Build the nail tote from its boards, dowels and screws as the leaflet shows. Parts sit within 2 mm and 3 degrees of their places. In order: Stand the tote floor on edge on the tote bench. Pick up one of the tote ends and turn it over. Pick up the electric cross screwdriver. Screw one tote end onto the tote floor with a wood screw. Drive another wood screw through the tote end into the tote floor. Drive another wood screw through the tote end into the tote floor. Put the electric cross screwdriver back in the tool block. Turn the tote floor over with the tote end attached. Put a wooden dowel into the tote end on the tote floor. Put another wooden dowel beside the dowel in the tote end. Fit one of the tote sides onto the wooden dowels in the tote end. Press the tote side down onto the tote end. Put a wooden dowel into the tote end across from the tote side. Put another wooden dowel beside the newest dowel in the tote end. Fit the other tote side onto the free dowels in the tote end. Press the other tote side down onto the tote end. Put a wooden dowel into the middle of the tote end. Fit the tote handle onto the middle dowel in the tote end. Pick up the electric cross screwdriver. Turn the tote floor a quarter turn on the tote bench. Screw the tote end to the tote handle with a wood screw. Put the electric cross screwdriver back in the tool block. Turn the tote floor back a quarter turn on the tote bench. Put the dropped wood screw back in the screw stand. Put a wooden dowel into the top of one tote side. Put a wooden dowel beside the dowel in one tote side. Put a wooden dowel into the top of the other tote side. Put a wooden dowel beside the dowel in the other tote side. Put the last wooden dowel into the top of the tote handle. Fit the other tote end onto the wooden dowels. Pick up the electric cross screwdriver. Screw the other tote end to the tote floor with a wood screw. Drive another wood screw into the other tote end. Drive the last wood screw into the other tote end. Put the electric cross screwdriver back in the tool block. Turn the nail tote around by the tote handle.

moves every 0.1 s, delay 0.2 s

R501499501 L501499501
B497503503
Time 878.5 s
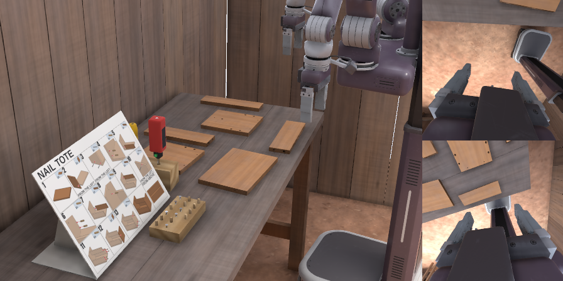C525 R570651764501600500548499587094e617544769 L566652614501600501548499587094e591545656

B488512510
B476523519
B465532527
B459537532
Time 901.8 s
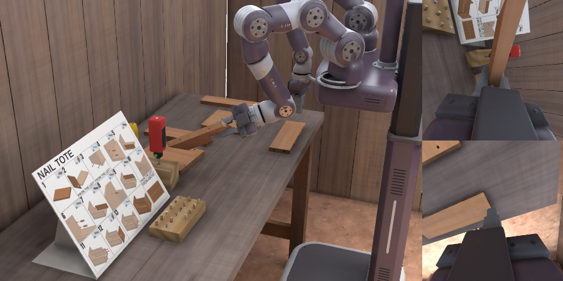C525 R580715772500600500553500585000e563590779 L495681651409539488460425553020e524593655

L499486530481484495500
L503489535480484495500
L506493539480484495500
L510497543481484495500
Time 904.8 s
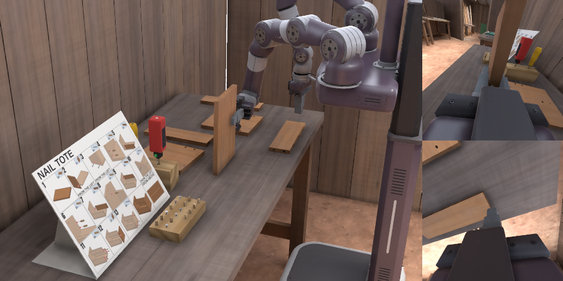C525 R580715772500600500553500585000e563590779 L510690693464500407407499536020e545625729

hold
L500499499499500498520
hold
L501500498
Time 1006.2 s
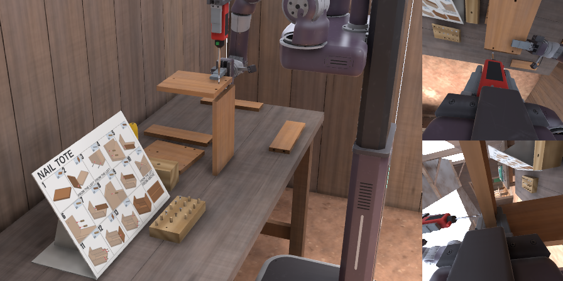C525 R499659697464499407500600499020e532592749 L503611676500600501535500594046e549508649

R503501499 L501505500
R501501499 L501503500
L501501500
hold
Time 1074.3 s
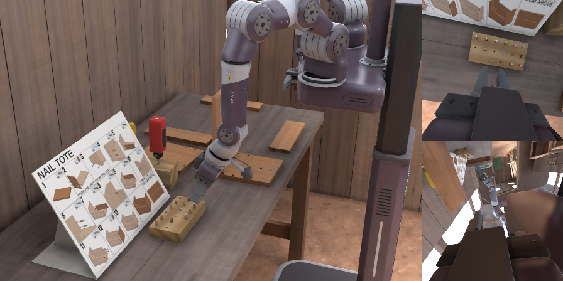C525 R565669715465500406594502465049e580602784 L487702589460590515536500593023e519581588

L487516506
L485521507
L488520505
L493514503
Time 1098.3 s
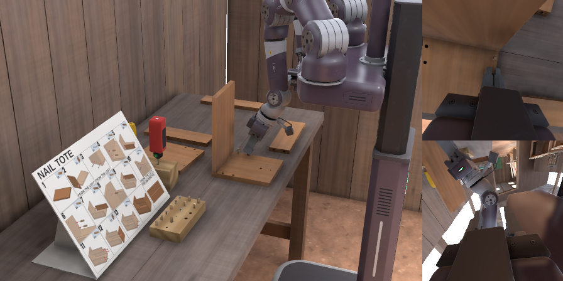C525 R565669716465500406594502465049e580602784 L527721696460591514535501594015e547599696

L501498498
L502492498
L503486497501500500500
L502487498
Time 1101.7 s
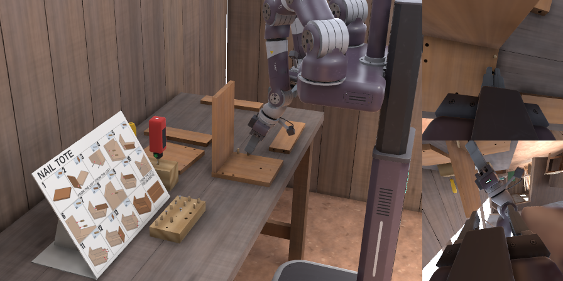C525 R551679718447522418585511448072e573598779 L528720696460590515536500593005e548598696

R490534514525508490500 L499492499
R497533515525506489507 L500490499
R504531516525503487500 L501490499
R510529516524501485506 L501490500500500500510
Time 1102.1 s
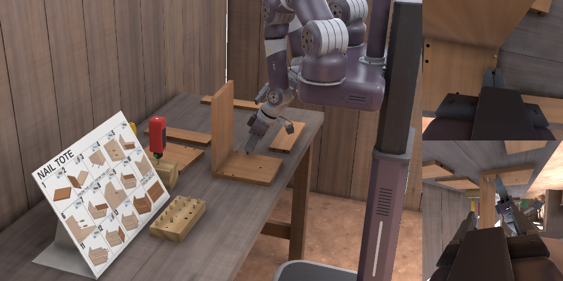C525 R544693723442553438580521443086e568594771 L528718696461591515535500594005e548596695

R515525516523499484500 L501490500500500500504
R519522516522498483500e493487470 L501490499
R523517516522497482500 L501492499
R526513516521496481500 L501494498
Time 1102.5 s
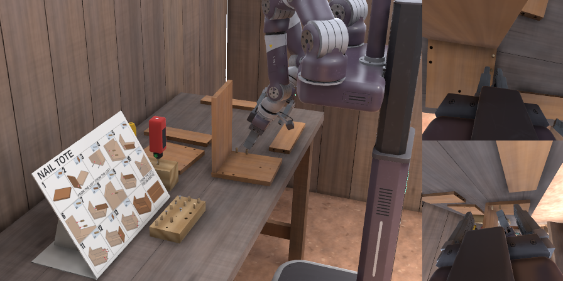C525 R548705731456581461584522451091e564589761 L528714696461591514535500594009e548592695

R529508516519495480500 L500495498
R529504515518495480500 L500496499
R526504512515496482500e502494471 L500495500
R522506508512497485500e500502479 L501495499
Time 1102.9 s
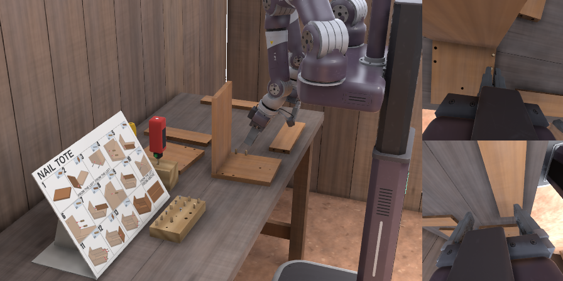C525 R559710738481597485591512461091e564584749 L528712696461591515535500594009e548590694

R514508504507498490500e499507487 L501495499e501498500
R506508501504499495500e496508494 L500496500e499497502
R503505500e496506498 L500497500e498498502
Re498502501
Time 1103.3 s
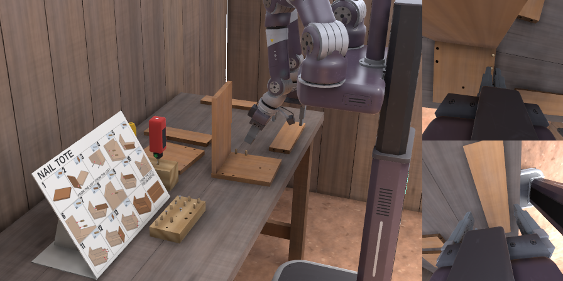C525 R567713741499600499594501466091e563586744 L528710696461591515535500594009e548588694

hold
hold
hold
hold
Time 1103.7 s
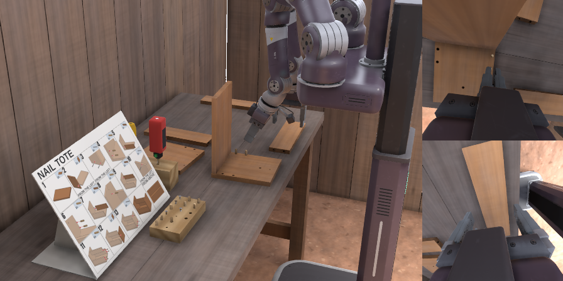C525 R567714741500600500594500466091e563587744 L528710696461591515535500594009e548588695

R499500499
hold
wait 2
R501504500
R502510499
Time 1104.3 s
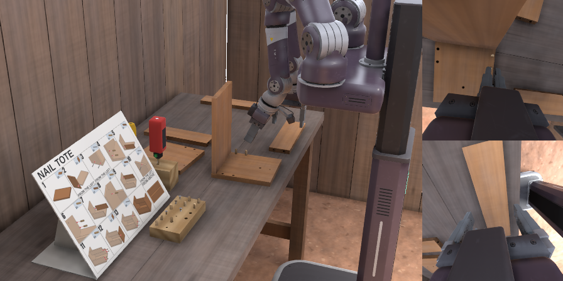C525 R567714741500600500594500466091e563587743 L528710696461591515535500594009e548588695

R503517499e492519506 Le500500501
R503521499
R502521499
R501518499
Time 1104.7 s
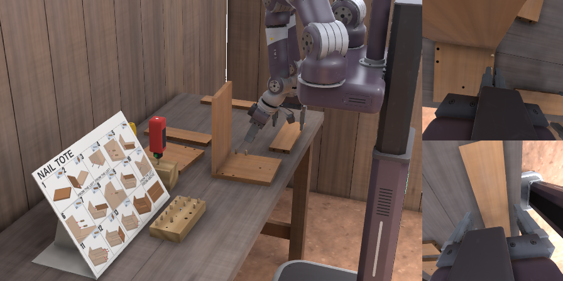C525 R568719741500600500594500466091e560594745 L528710696461591514535500594009e548588695

R501513499e491516506
R501508499
R500504499
hold
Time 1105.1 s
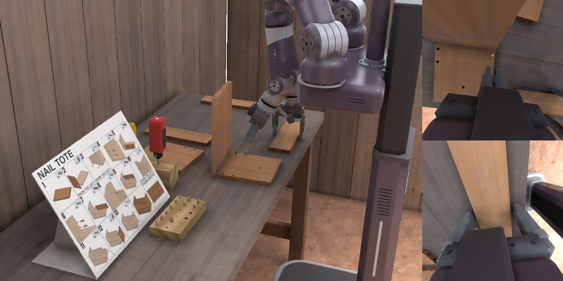C525 R568727741500600500594500466091e557601747 L528710696461591515535500594009e548588695

hold
hold
R501499499500499500460
R501499499500499500460
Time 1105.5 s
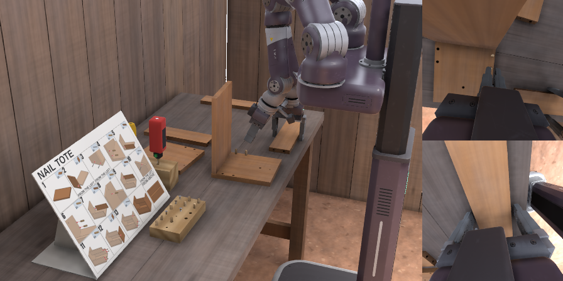C525 R568727741500600500594500466091e557601747 L528710696461591515535500594009e548588695

R501499499500500500460
R501499499500500500490
R500499499500500500490
R500499499500500500490
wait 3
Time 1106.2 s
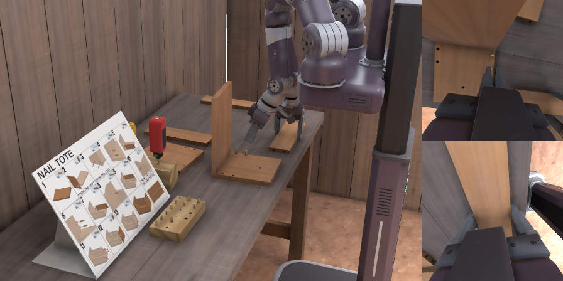C525 R568727741500600500594500466075e557601747 L528710696461591514535500594009e548588695

hold
R501494499 L502499499502499497500
R501487500 L504497498503497493500
R500481500499500499500 L506493497504494487500
R498477500499499498500 L507487495504492483500
R496474501498499496500 L503478489501492481500
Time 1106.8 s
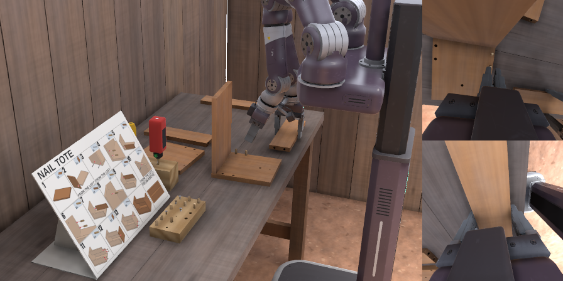C525 R568723742500600499594499466075e558597747 L529709696469594516531493595009e545585692

R495473503497498495500 L498469482497492482500
R493474506496498493500 L493460476492493485500
R491476509495498491500 L490456475488496489500
R490480509494498491500 L491458480489499492500
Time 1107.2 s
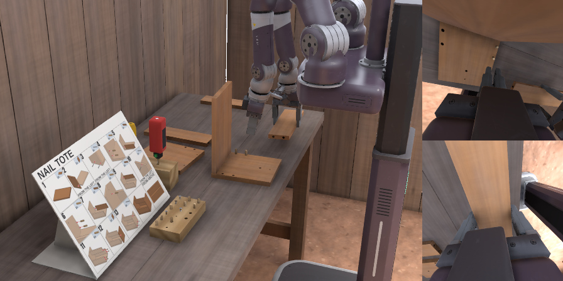C525 R565713743508600495595491469075e558586748 L529697690491599512517490598009e537570680

R493485505494499494500 L495463487492500493500
R496489502496500496500 L498466491494500494500
R499492501498500497500e447497533 L499472492495501495500e500477492
Re446500533 L500485494e497487499
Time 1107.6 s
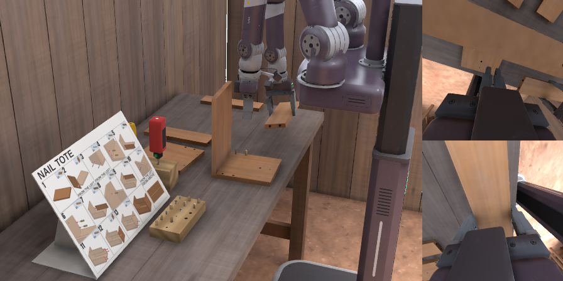C525 R562706746518598488594479472075e556580750 L526681684501600500516500599009e538556671

Re447500532 L500495497
Re447500532
Re447500532
Re447500532
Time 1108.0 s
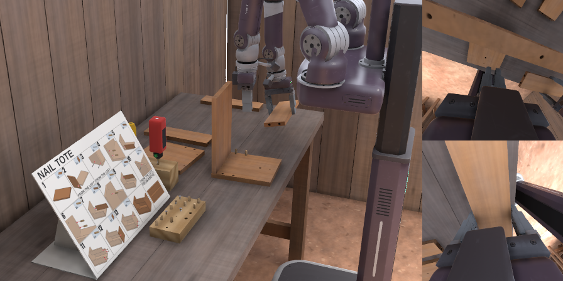C525 R562706746519598488594479472075e556580750 L526677683504600497517502599009e537552670

Re447500532
Re447500532
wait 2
R495486502493499496500 L504478504503502496500
R490476502488499493500 L508456511506505492500
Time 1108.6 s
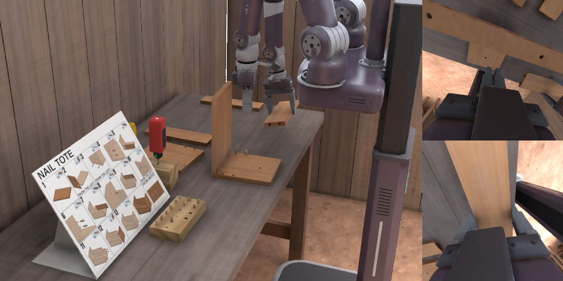C525 R562705746519597488593478472075e556580750 L526677683504600497517502599009e537552670

R485475498486500496500 L513449521513508491500
R485481491485501502500 L517452529519509491500
R483485485485501507500 L520456533523508491500
R481485482485502510500 L522458532525508492500
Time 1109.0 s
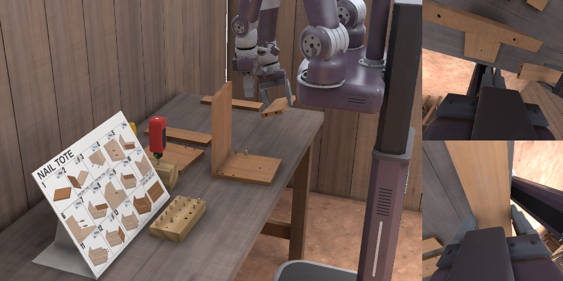C525 R557698746525593473592468477075e557576754 L529661689513599509524488596009e546541660

R481486481486503511500 L524462526527506493500
R483487480486504512500 L525465519528504494507
R485488479487505513500 L522474509526501496500e515497479
R487487479487506513500 L517485501523498497519e506499487
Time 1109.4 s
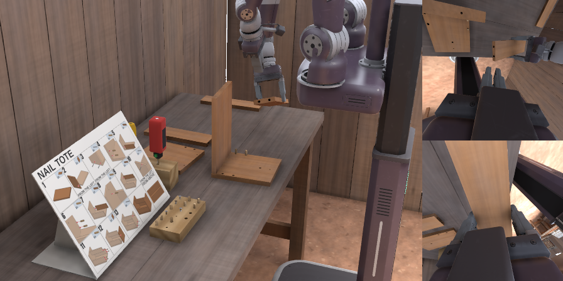C525 R550692738512587453595476480075e560575755 L538645701525588541529453583009e555537650

R490489481488507513500 L504505496516496498500e486507501
R493491483490507512500 L491523495509497498514e468516511
R495492486492507510500 L482536497504498499500
R497494488494507508500 L479539498
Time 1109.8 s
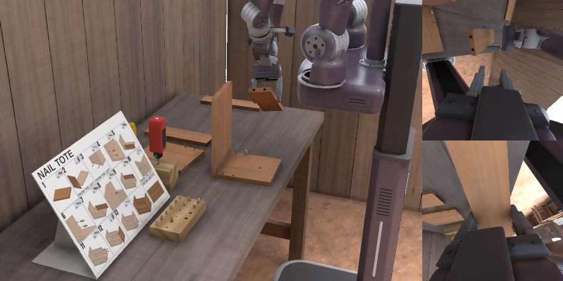C525 R545688730492578438596490475075e564576756 L542643702526573564525431568047e550540648

R499495490495506506500 L483531498
R501497493497505505500 L489520498
R502498496 L496509499
hold
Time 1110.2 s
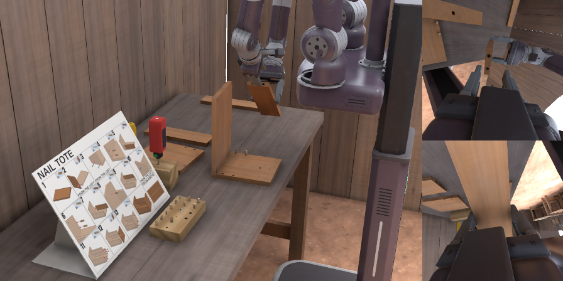C525 R543686726478571433594498467075e568577756 L535657701526571566524429567048e537550653

L501499499
hold
L501500500
L503504504
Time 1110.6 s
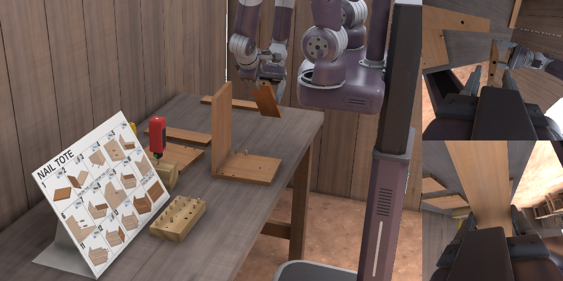C525 R543686725476570433594499465075e568577756 L534658701525571566524430567048e537551653

R501498499 L505509509
L508516516
L510522521500499500500
R501499500499500500500 L510525523
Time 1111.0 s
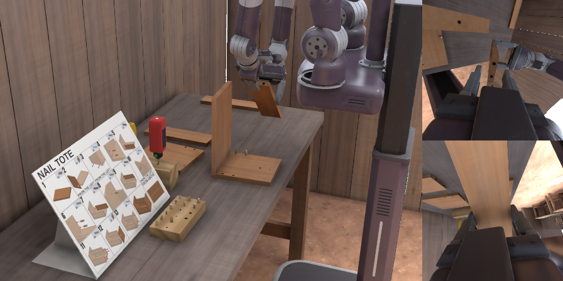C525 R543686725476570433594499465075e568577755 L535661704525571566524430567048e536554657

L510525523
L510522521
L509518517
L506512511
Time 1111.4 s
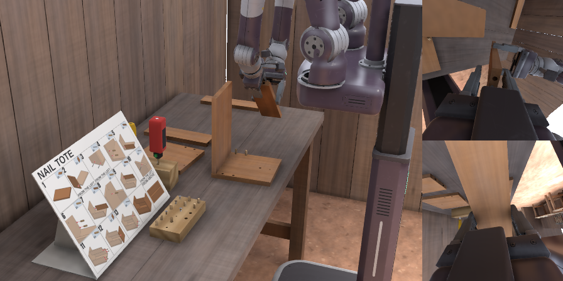C525 R543686725476570432594498465075e568577756 L539672714525571565523430567048e536564667

L503507506
hold
hold
hold
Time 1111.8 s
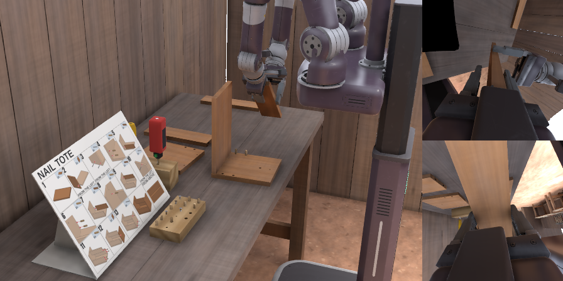C525 R543686726476570433594499465075e568577756 L541677718525571565524430567048e536567670

L501500500500500500460
L501500500500500500460
L501500500500500500460
L501500500500499500480
hold
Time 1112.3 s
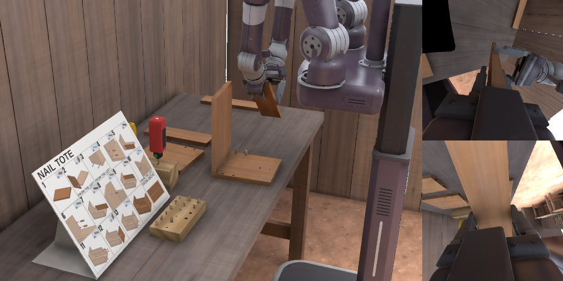C525 R543686726476570433594499465075e568577756 L541677718525571565523430567020e536567670

hold
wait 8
R501497500499500500510
R501496502499499500508
R503492506500499500508
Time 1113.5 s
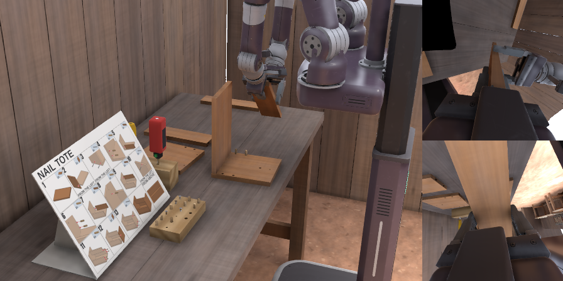C525 R543686726476570433594499466075e568577756 L541677718525571565523430568020e536567670

R505488510500500500500
R506486511
R505488510
R503492506
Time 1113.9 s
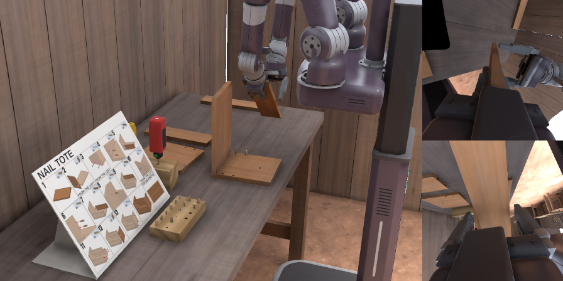C525 R544682729477570432594498466093e571574758 L541677719525572565523430568020e536568671

R502496502
hold
hold
hold
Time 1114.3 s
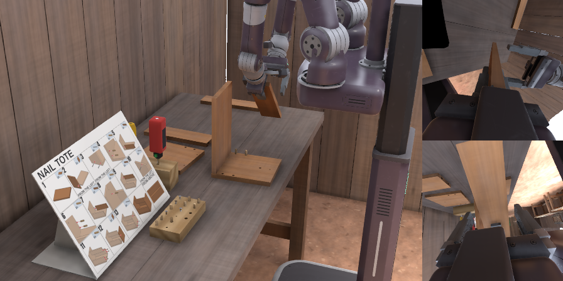C525 R545679732477570432594498466093e572572759 L541677719525572565523430568020e536568671

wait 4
L499495497499501499500
L498491494495502497500
L496487490490503496500
L494485487485503497500
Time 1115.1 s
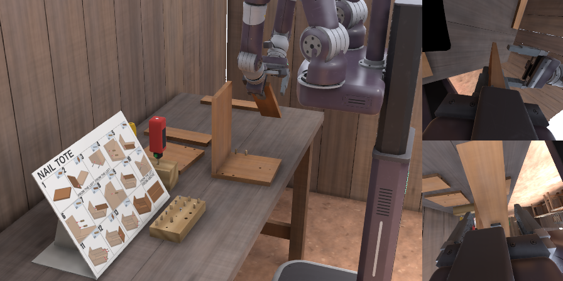C525 R545679732477570432594498466093e572572759 L541676718526573564523431569020e536565670

L492485483481503500500
L491488480479503503500
L490493479479502507500
L488496478479502510500
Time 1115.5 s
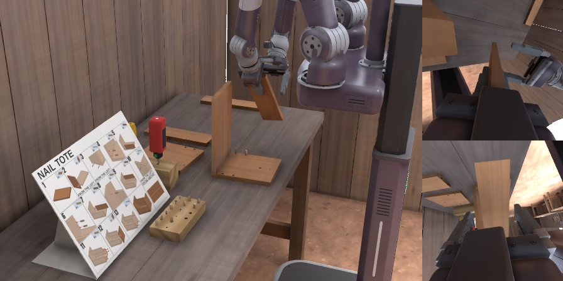C525 R545679732477569432594498466093e572572759 L538671712531585543525449582020e537555671

L488497476480501513500
L489499476482501515500
L490501478485501515500
L491503481488501513500
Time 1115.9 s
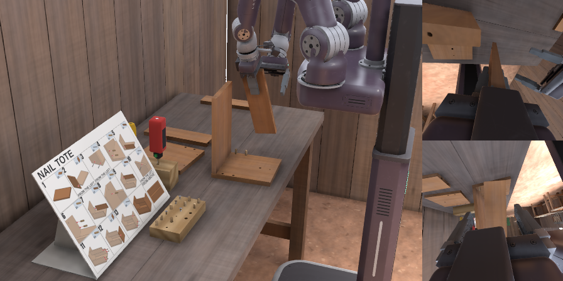C525 R545679732477570432594498466093e572572759 L533669703518597515532480593020e541548674

L491505488493501509500
L490505495496501505500
L492504499
L495502500500500501500
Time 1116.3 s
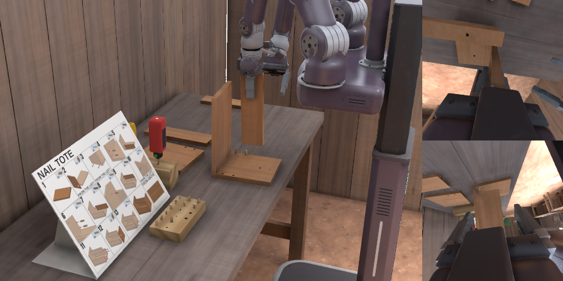C525 R546679732477570432594498466093e572572759 L529671697502600500535499594020e542548677

L498500500
hold
hold
hold
